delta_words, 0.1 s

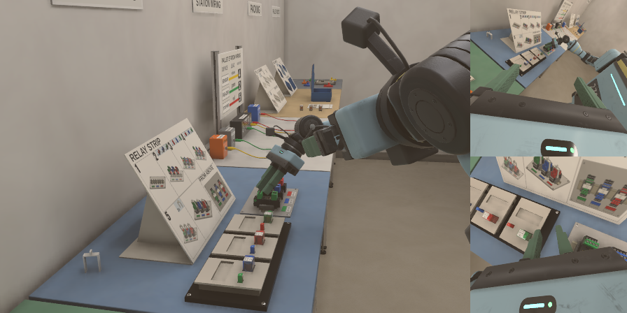R 70 439 1198, -62 74 -26, -39 0 92, 28. L 138 117 507, -11 34 93, 93 -29 21, 110. Base. Camera 542, -1 28 96, 100 3 0

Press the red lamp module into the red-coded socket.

R left 3 near 22 tipnear 1 ccw 10 L right 0 B500500500
